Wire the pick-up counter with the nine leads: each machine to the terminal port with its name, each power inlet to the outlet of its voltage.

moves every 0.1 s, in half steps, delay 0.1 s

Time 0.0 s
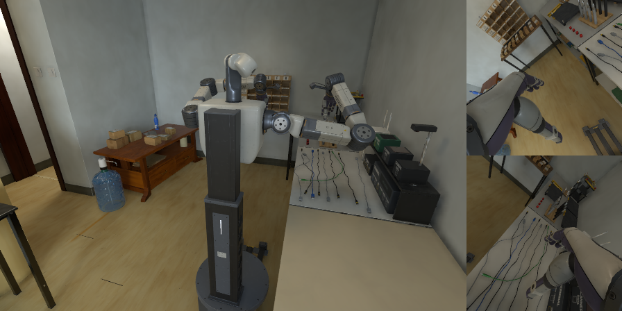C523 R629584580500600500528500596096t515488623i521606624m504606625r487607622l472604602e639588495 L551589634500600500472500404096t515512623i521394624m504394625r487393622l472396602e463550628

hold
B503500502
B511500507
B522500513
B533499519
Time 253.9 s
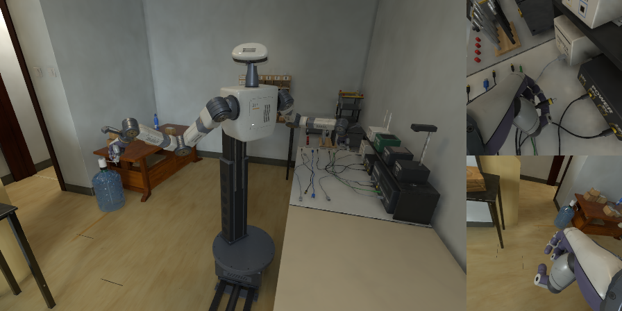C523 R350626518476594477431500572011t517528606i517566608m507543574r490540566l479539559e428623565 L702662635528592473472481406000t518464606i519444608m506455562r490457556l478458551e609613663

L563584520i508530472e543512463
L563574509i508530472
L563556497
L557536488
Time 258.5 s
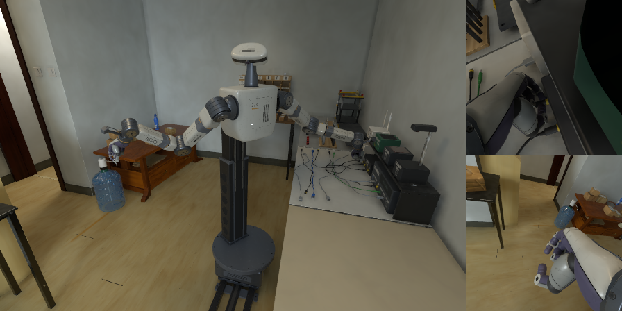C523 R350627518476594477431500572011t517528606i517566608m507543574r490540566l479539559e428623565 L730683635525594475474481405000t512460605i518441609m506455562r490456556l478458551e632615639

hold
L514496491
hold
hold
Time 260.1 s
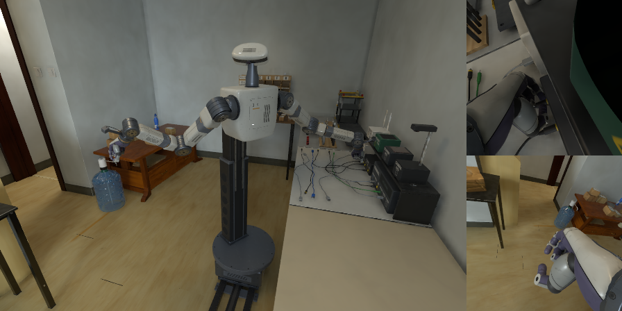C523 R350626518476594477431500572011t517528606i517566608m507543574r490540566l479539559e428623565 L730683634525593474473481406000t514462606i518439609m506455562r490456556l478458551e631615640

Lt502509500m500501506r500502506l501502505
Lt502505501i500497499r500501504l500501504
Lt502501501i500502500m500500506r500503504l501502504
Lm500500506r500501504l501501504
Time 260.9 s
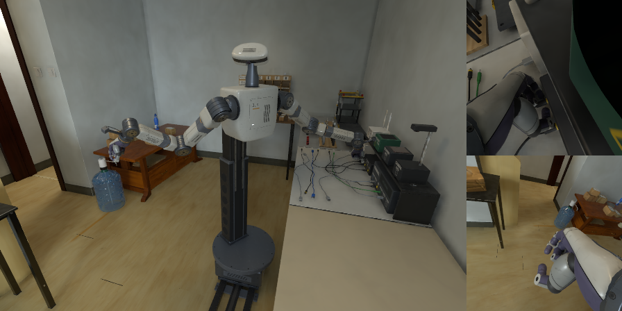C523 R350626518476594477431500572011t517528606i517566608m507543574r490540566l479539559e428623565 L730683634525593474473481406009t517470606i518435608m507456574r490460565l479461559e631615640

L498498500
L496490501
L491480504
L481468506e487486535
L471460510
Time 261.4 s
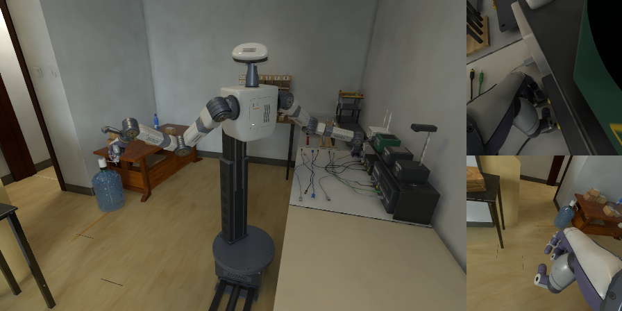C523 R350626518476594477431500572011t517528606i517566608m507543574r490540566l479539559e428623565 L729681634525593474473481406009t517470606i518435608m507456574r490460566l479461559e630615642

L460452512
L448444517
L448446515
L458456513
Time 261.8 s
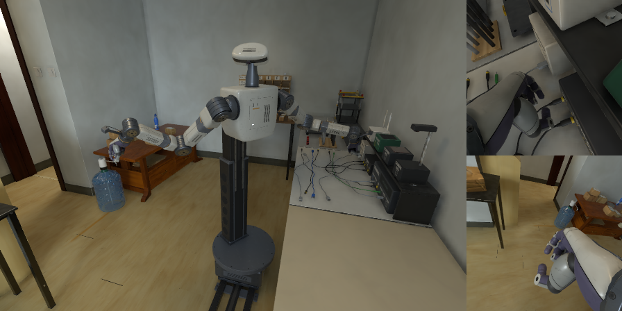C523 R350626518476594477431500572011t517528606i517566608m507543574r490540566l479539559e428623565 L721671637525593474473481406009t517470606i518435608m507456574r490460566l479461559e624611653

L473474508
L491488504
hold
hold
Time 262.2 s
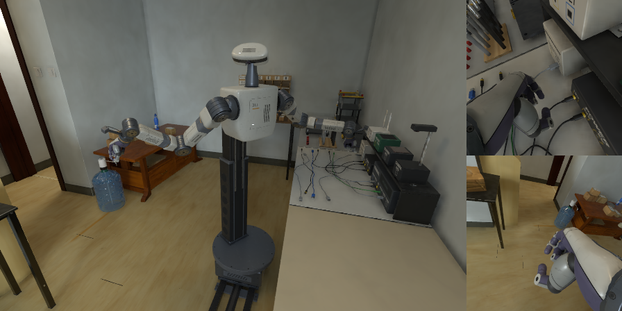C523 R350626518476594477431500572011t517528606i517566608m507543574r490540566l479539559e428623565 L715665639525593474473481406009t517470606i518435608m507456574r490460566l479461559e618611658

hold
B501499501
B505493505
B514482512
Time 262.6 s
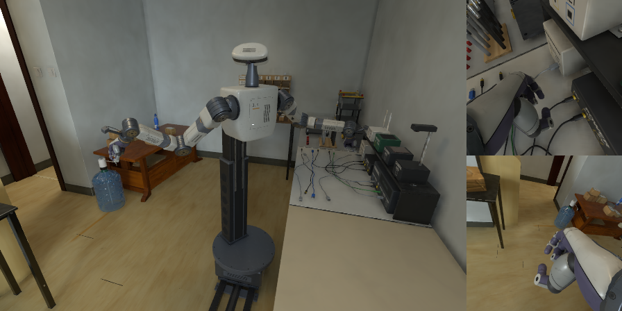C523 R350626517476594477430500572011t517528606i517566608m507543574r490540566l479539559e427623563 L715665639525593474474481406009t517470606i518435608m507456574r490460566l479461559e618610657

B523469520
L498496490502500500500 B529459526
B532455529
B531456529
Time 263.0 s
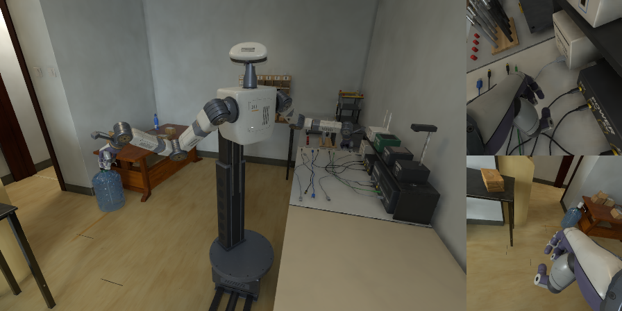C523 R350626491477594475426500567011t517528606i517566608m507543574r490540566l479539559e425623546 L706665635527593476479481404009t517470606i518435608m507456574r490460566l479461559e610610650

B525462525
B516472517
B507486508
hold
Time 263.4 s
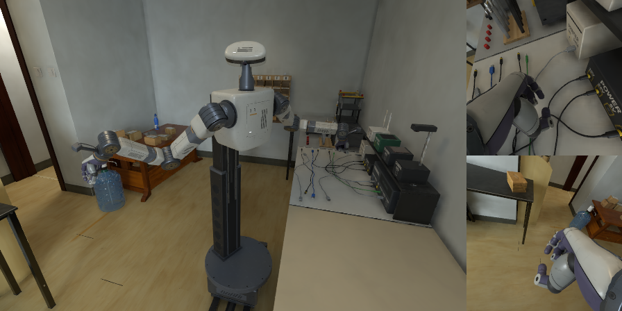C523 R350626463479594475422500563011t517528606i517566608m507543574r490540566l479539559e421623521 L696664629528593478485482403009t517470606i518435608m507456574r490460566l479461559e598610637

hold
hold
hold
L497496496
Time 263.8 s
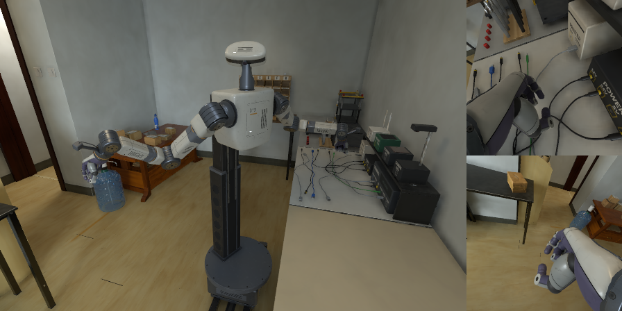C523 R350626464479594474422500563011t517528606i517566608m507543574r490540566l479539559e421623520 L696665631528593478485481403009t517470606i518435608m507456574r490460566l479461559e598610637

hold
hold
hold
hold
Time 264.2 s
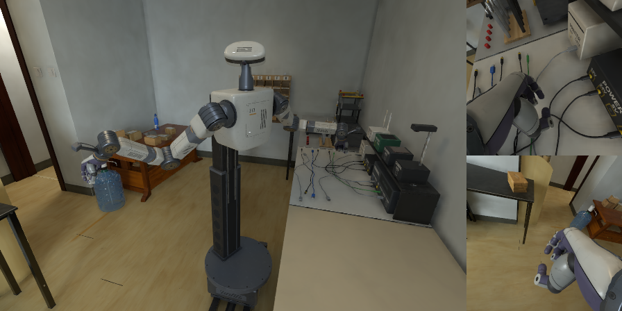C523 R350626464479594474422500563011t517528606i517566608m507543574r490540566l479539559e421623520 L696664630528593478485481403009t517470606i518435608m507456574r490460566l479461559e598610637

hold
L487488488500506500500t500502500i500499500
L473478477502516498500
L455466462502526498500t500501500
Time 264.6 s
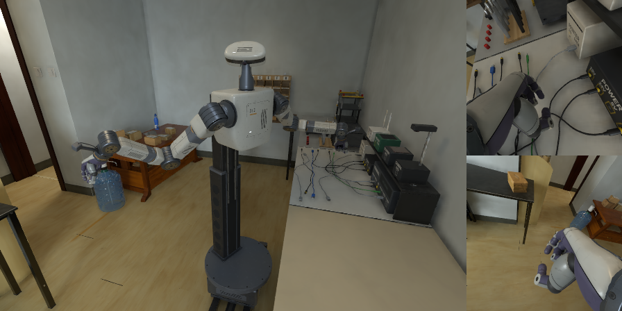C523 R350626464479594474422500563011t517528606i517566608m507543574r490540566l479539559e421623520 L694663628527593477481482404011t517472606i518435608m506456574r490460566l479461559e595611638

L443458450501532496500
L435464444503538495500e439494529
L433480442503538495500e438494527
L433494442501540496500e439496523
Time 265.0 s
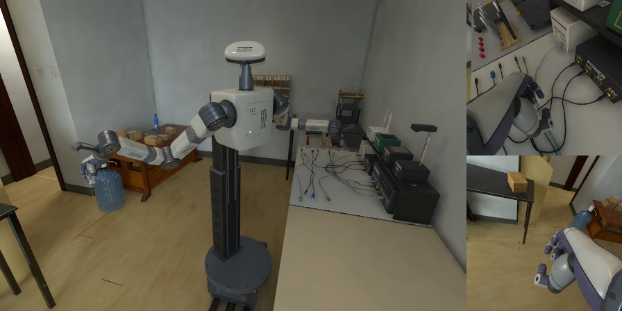C523 R350626464479594474422500563011t517528606i517566608m507543574r490540566l479539559e421623520 L683656619525593473460484410011t517471606i518435608m506456574r490460566l479461559e586610643

L435504444499538496500e440500516
L435508442499538496500e442496514
L435510442499538496500e443498510
L435510442499538496500e436516499
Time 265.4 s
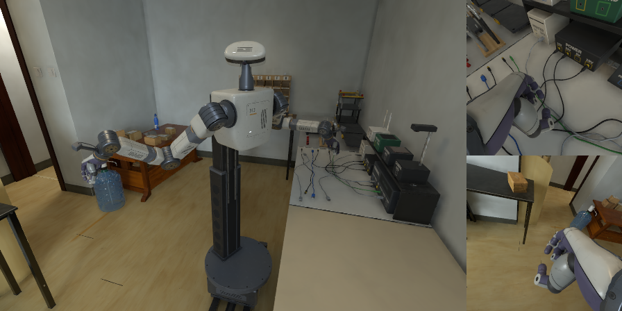C523 R350626464479594474422500563011t517528606i517566608m507543574r490540566l479539559e421623520 L669657606520593468437487424011t517471606i518435608m506456574r490460566l479461559e574610646

L435510442499538494500e433522493
L435510442499540494500e430526486
L435508444499540496500e437514491
L435508442499538496500e443506493
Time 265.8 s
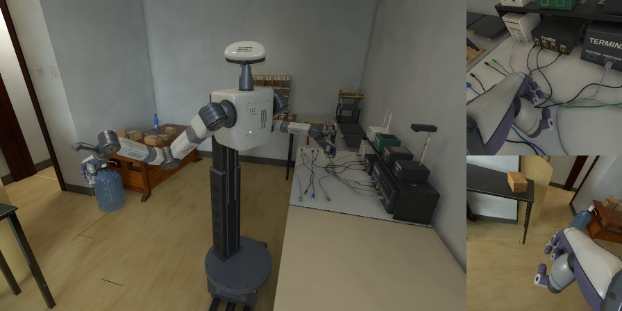C523 R350626464479594474422500563011t517528606i517566608m507543574r490540566l479539559e421623520 L655659594513592463418489444011t517471606i518435608m506456574r490460566l479461559e561613645

L435510442499538494500e443506489
L435510442497538495500e442508487
L435508442497538496500e446508485
L435508442497538496500e456496495
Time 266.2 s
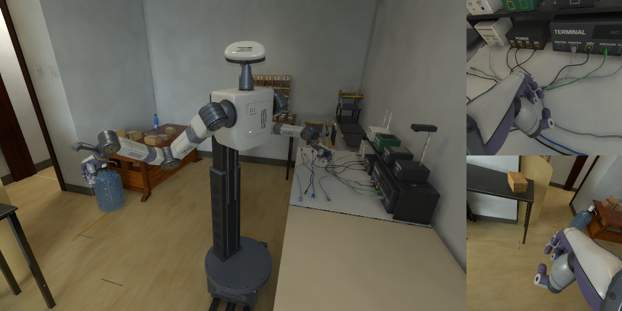C523 R350626464479594474422500563011t517528606i517566608m507543574r490540566l479539559e421623520 L642660582506591460406492468011t517471606i518435608m506456574r490460566l479461559e549615643

L435510442497538496500e468484504
L435510444495538497500e469488500
L437508441495540497500e473492499
L437508441495538497500e487484507
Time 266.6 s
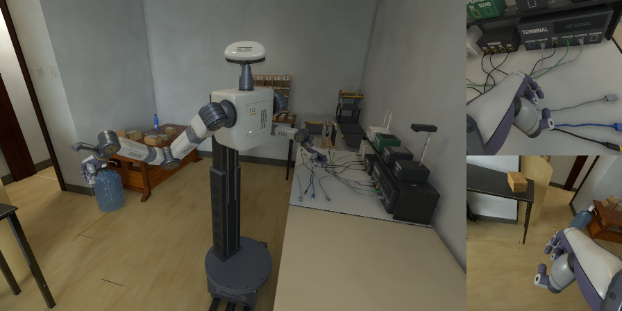C523 R350626464479594474422500563011t517528606i517566608m507543574r490540566l479539559e421623520 L628662570497590457400495495011t517471606i518435608m506456574r490460566l479461559e541614642

L435510442495538497500
L435518442495538497500
L437528441495538497500
L437544441495538497500
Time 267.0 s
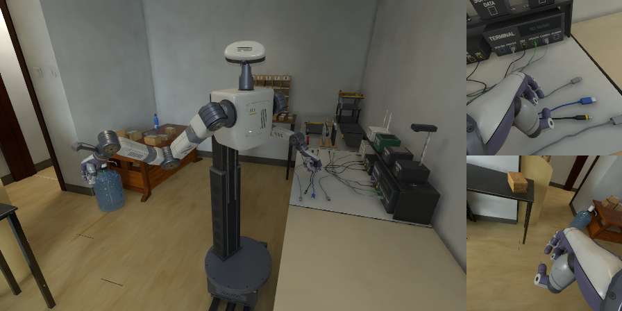C523 R350626464479594474422500563011t517528606i517566608m507543574r490540566l479539559e421623520 L615665558488589457403497522011t517471606i518435608m506456574r490460566l479461559e540610644

L440556445496536499500
L450552455496530499500
L465538468496522499500
L483522485498512500500
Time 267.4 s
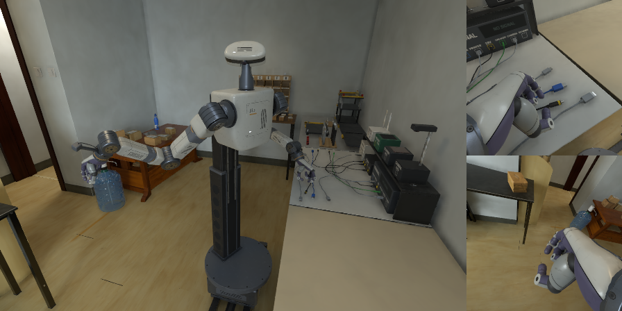C523 R350626464479594474422500563011t517528606i517566608m507543574r490540566l479539559e421623520 L603675547479589458410500544011t517471606i518434608m506456574r490460566l479461559e545612644

L495508495
hold
hold
L503508493
L507518486
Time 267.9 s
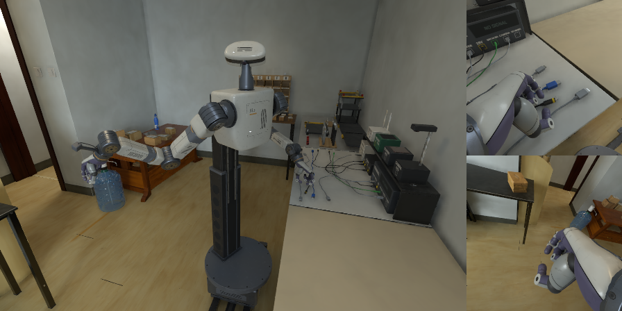C523 R350626464479594474422500563011t517528606i517566608m507543574r490540566l479539559e421623520 L601677546478588459412500547011t517471606i518434608m506456574r490460566l479461559e547612645

L512528479500498500500
L516534476
L511532482500498500500
L506526489
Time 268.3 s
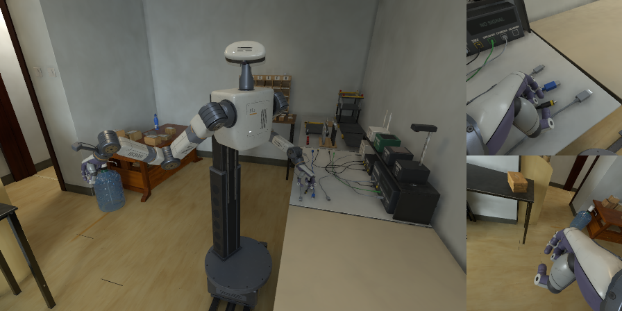C523 R350626464479594474422500563011t517528606i517566608m507543574r490540566l479539559e421623520 L604682542478588458411500546011t517471606i518434608m506456574r490460566l479461559e548618641

L501520496
L502518500
L500514502
L500510500
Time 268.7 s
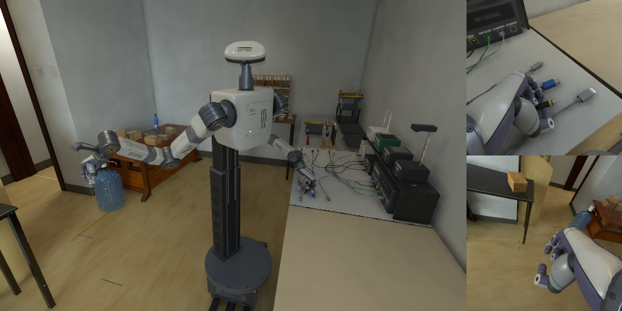C523 R350626464479594474422500563011t517528606i517566608m507543574r490540566l479539559e421623520 L604687541478588458411500546011t517471606i518434608m506456574r490460566l479461559e549621638

L500506500
L500502500
hold
hold
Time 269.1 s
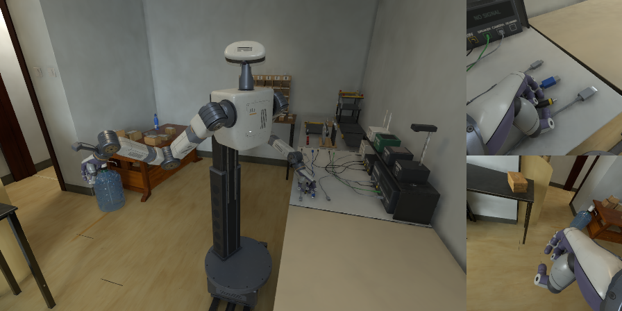C523 R350626464479594474422500563011t517528606i517566608m507543574r490540566l479539559e421623520 L604688541478588458411500546011t517472606i518434608m506456574r490460566l479461559e549621638

Lt500499500i500501500
Lt500495500i500505500
hold
Li501505500
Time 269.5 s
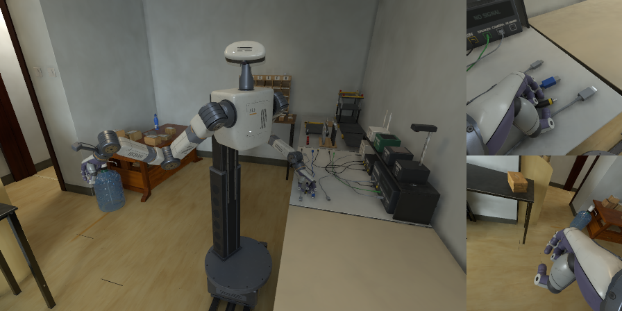C523 R350626464479594474422500563011t517528606i517566608m507543574r490540566l479539559e421623520 L604688541478588458411500546010t518471606i518436608m506456574r490460566l479461559e549621638

Li501505500
Lt500498500i501505500
Lt499503500i500505500
Lt500501500i500501500
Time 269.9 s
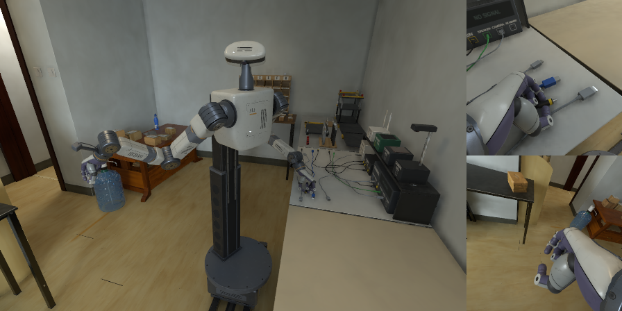C523 R350626464479594474422500563011t517528606i517566608m507543574r490540566l479539559e421623520 L604688541478588458411500546003t518467607i519443608m507456574r490460566l479461559e549621638

Lt501486493i502513492m500500499r500500499l500499499
Lt503476486i505520484m500500497r500500497l501500497
Lt502480489i503517488
L500498500t502480488m500500497r500500497l501499497
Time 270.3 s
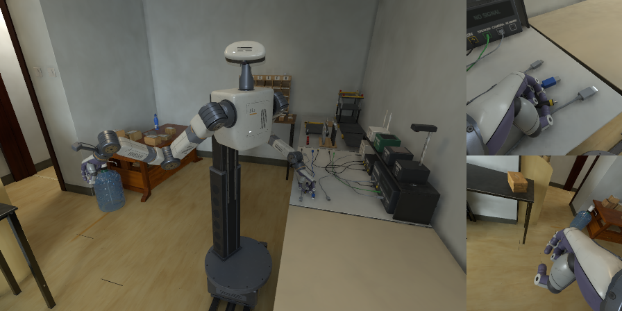C523 R350626464479594474422500563011t517528606i517566608m507543574r490540566l479539559e421623520 L604688541478588458411500546001t518466606i521445608m507456573r490459565l479461558e549621638

L500496500t502484491i503515490m500500497r500500497l501500497
L500488500t502484491i504516490m500500497l500500498
L500480500m500500497r500500497l500500498
L500470500m500500497l500499498
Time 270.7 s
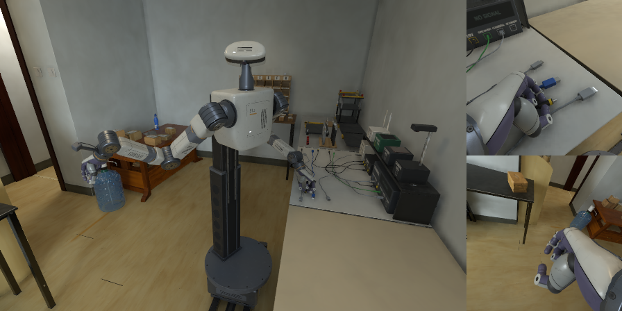C523 R350626464479594474422500563011t517528606i517566608m507543574r490540566l479539559e421623520 L604687541478588458411500546000t518465606i519444608m507456569r490460561l479461554e549621638

L500464500m500500497r500499497
L500472500
L500486500m500500497r500499498l500499499
hold
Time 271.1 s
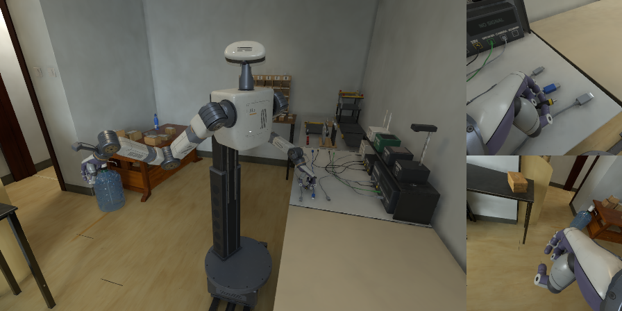C523 R350626464479594474422500563011t517528606i517566608m507543574r490540566l479539559e421623520 L604680541478588458411500546000t518465606i519445608m507456565r490459558l479460552e548619640

L502500500
Lm500499499r499499499l500499499
L502496502
L506482507500496500500
